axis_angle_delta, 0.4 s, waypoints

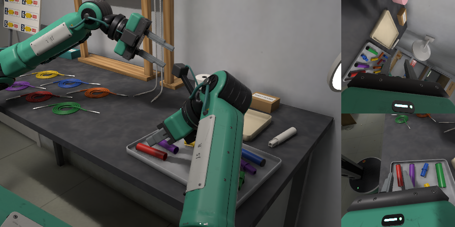R 527 -271 59, -5 75 -66, 100 8 0, 28. L 689 -162 187, 35 -82 -46, 36 -33 87, 36. Camera 52 -691 435, 70 56 -45, 62 -78 -1

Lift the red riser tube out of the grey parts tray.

right position: 0.0 0.0 -3.8; rotation: -0.94 -0.35 0.01 0.4
left position: 0.0 0.0 0.0
